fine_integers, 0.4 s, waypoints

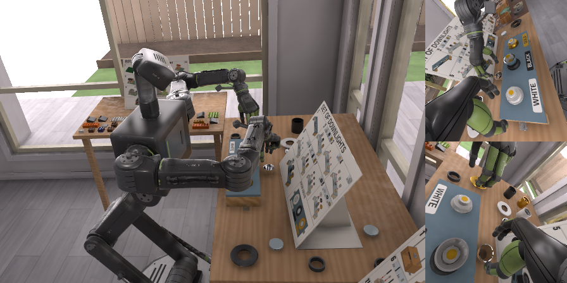R 376 252 914, -1 -2 -100, 24 97 -2, 54, tips 15 12 124, 24 81 125, 6 81 125, -10 40 66, -22 39 59. L 268 401 965, 0 0 -100, -64 77 0, 54, tips 14 -13 124, 24 -82 125, 6 -82 125, -10 -40 66, -22 -39 60. Base. Camera 567 -977 1752, -27 81 -52, 96 27 -8
37633,25212,91363,-3869,-31109,320,5414,1452,1213,12414,2417,8112,12535,615,8142,12539,-990,3988,6615,-2158,3925,5931,26768,40148,96540,-10604,29567,28,5408,1446,-1259,12412,2366,-8176,12535,616,-8157,12542,-1013,-4013,6622,-2163,-3877,5953,0,0,0

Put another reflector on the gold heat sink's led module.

38729,25556,87521,-3464,-31180,210,5451,1464,1234,12416,2415,8131,12536,609,8109,12545,-992,3992,6631,-2137,3925,5932,26756,40130,96546,-10600,29566,16,5416,1452,-1261,12462,2368,-8158,12535,593,-8145,12566,-1020,-4021,6590,-2137,-3870,5956,-18,-23,-1
